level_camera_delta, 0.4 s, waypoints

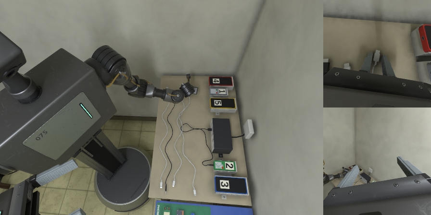R -188 358 51, 86 7 50, 49 -41 -77, 110. L 125 1087 797, 19 78 60, 95 0 -30, 27. Base. Camera 1104, -6 86 51, 100 7 0

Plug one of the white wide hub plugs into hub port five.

R500500500 L500499500500500500473 B500500500
